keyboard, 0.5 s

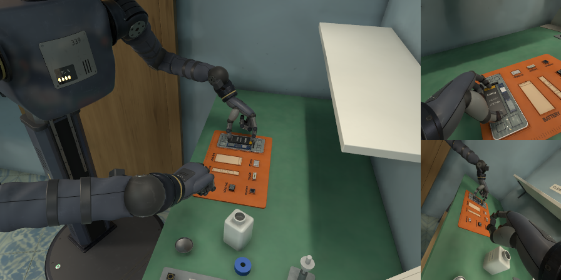R -23 551 506, 25 94 25, 48 -34 81, 0, tips 33 78 95, 29 109 122, 6 40 64, -10 38 59, -22 38 54. L 116 647 862, -9 88 -46, -98 2 21, 42, tips 17 -7 125, 16 -85 126, 6 -43 65, -10 -40 58, -22 -41 52. Camera 670, 1 61 79, 100 -1 0

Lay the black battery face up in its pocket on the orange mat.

L> a14 r19 s31 x15 middle 0 -1 -1 ring 0 -2 -1
